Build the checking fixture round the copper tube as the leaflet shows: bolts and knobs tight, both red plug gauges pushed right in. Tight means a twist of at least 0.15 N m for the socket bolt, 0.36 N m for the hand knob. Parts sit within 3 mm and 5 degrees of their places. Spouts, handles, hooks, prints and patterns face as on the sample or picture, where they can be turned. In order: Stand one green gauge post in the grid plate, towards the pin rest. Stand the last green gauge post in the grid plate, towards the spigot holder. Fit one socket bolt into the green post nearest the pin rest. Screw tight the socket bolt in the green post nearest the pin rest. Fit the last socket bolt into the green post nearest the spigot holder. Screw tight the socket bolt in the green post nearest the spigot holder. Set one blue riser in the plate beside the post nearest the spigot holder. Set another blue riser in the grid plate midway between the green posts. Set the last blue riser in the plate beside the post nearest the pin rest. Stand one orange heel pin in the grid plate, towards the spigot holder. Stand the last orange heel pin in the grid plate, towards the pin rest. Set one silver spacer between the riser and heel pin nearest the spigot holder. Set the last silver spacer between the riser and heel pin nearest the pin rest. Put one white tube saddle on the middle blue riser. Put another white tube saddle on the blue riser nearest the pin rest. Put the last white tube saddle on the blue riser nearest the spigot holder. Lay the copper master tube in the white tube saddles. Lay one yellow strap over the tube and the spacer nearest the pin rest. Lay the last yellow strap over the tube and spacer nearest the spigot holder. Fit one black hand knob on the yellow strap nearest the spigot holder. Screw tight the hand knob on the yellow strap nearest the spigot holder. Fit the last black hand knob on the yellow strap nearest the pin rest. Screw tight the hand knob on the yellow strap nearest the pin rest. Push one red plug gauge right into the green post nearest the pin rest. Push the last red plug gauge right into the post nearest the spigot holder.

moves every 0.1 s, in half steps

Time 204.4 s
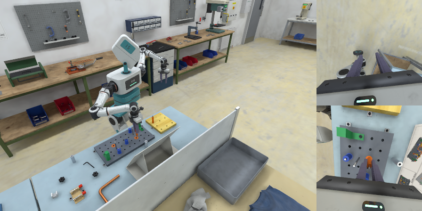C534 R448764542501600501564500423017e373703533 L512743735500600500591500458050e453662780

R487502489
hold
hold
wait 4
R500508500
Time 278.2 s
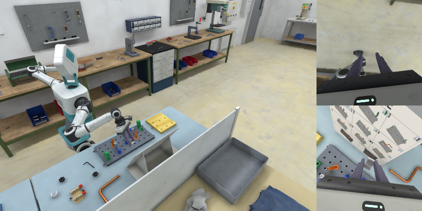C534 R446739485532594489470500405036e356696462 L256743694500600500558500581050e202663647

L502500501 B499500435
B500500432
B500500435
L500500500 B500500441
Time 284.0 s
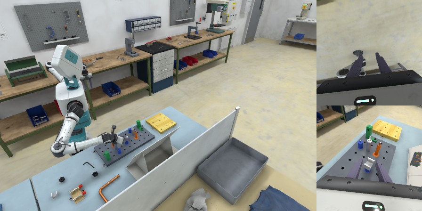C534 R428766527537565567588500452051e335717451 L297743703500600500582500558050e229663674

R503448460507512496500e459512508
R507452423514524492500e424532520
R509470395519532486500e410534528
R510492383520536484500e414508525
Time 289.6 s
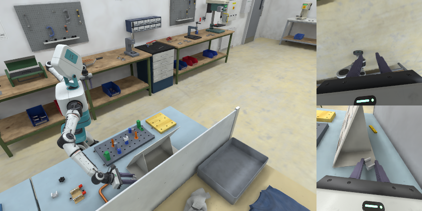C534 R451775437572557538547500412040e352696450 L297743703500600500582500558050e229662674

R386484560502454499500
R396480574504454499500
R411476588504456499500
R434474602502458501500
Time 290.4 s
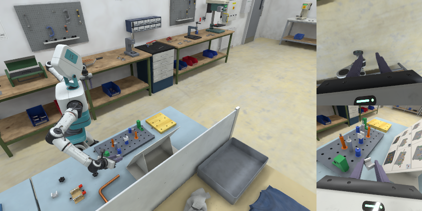C534 R421765478531558575593500462040e341685449 L297743703500600500582500558050e229662674

R473486616497436503500
R477488600496442501500
R481492578498454501500
R489496543498474501500
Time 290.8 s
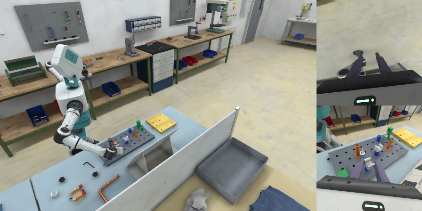C534 R416763498499560580600501500040e352686450 L297743703500600500582500558050e229662674

R497498511500492500500
hold
hold
hold
hold
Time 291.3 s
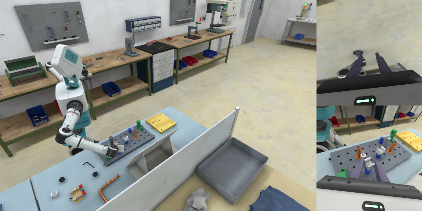C534 R415762501493560580600501508040e353686450 L297743703500600500582500558050e229662674

hold
R502508501
R502516501498500501500
R501518502
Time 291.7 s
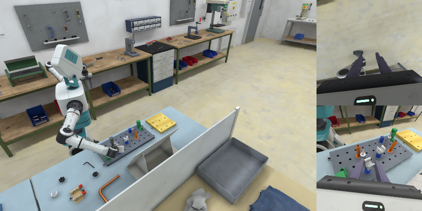C534 R415764502493561579600501508040e354687450 L297743703500600500582500558050e229662674

R500518500
R500516500
R500516500
R500510500
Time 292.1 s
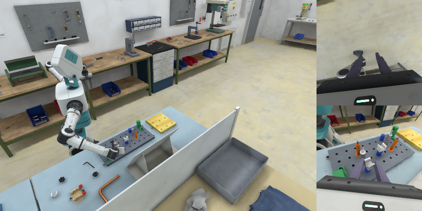C534 R415767502493561579600501508040e356687451 L297743703500600500582500558050e229662674

hold
hold
R500500500500500500500
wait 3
R500500500500500500515
hold
hold
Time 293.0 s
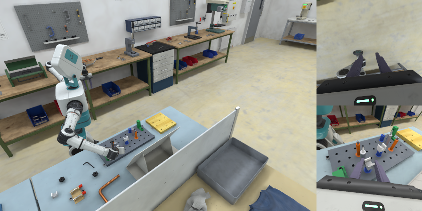C534 R415768502494561579600500508043e356687451 L297743703500600500582500558050e229662674

hold
hold
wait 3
R500480500
R496456495498498501500
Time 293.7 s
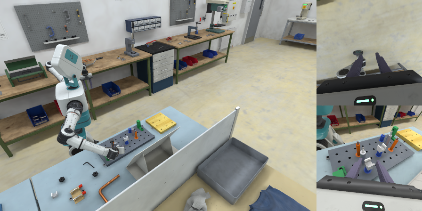C534 R415766502494561579600501508055e355687451 L298743703500600500582500558050e229662674

R482442466492488500500
R467438435483476499500
R458446419480472495500
R456458419480470495500
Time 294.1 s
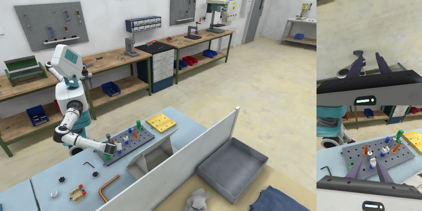C534 R409753490484569571598500522055e349682450 L297743703500600500582500558050e229662674

R468470439487476498500
R481484462491486498500
R491494482
hold
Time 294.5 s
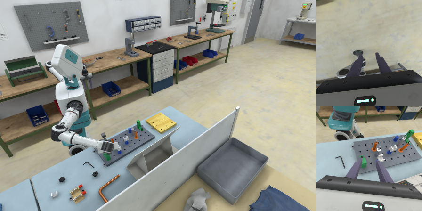C534 R404749480478575563594501533055e347681450 L297743703500600500582500558050e229662674

R500500500500498500500
hold
B500500499
B500500490
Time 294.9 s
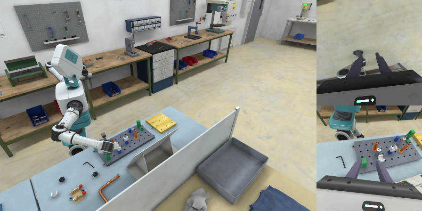C534 R404749480477575563594501534055e348681450 L298743703500600500582500558050e229662674

B500500473
R499500498 L502500499 B500500456
B500500445
R498500499 L502500499 B500500440
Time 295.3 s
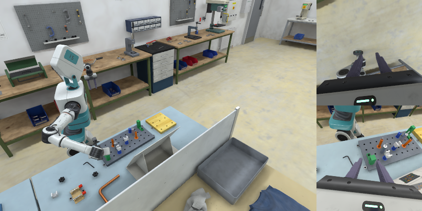C534 R392749468485575565597501522055e332681446 L313743703500600500588500547050e242662682

B500500444
R500500500 B500500454
B500500470
R502500501 L498500501
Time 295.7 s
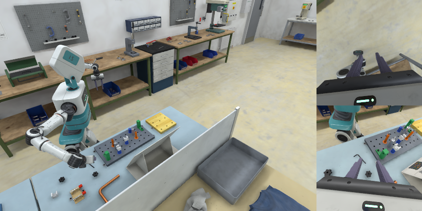C534 R376749457494574567600500508055e313681443 L331743700500600500594500535050e258662690

hold
R502500501 L498500501
hold
L500500500
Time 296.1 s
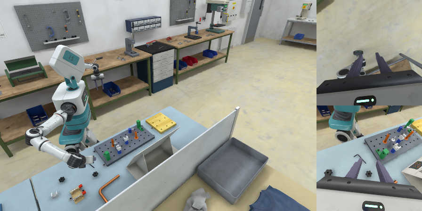C534 R376749457494574566600501508055e314681443 L331743700500600500594500534050e257662690

hold
hold
R491480490494508500495
R481460478485520500500
R464458461471536502500
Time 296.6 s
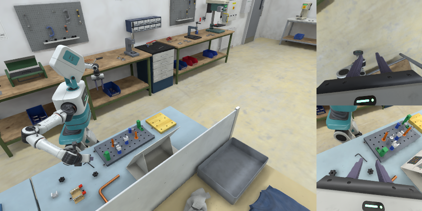C534 R373744453501580560600501498050e309678444 L331743700500600500594500534050e257662690

R450470444462550505500
R441480434459556508500
R437488433458558512500
R435492433459558518500
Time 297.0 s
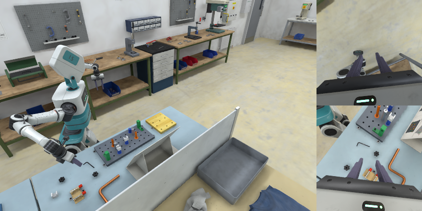C534 R360740439513595528590501455050e289664457 L331743700500600500594500534050e257662690

R433492434461556524500e464452550
R431496434464556527500e465500525
R427504434467558530500e472530504
R425520436472558533500e493528490
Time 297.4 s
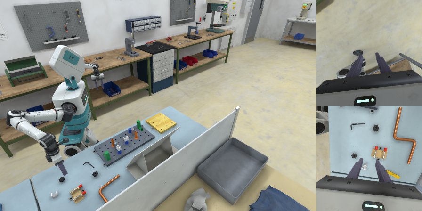C534 R344740425498600499562500422050e282662463 L331743700500600500594500534050e257662690

R427536440475558536500e518502484
R433562449481550535500e541490476
R443584460486542531500e551498467
R459600472490530524500e556506463
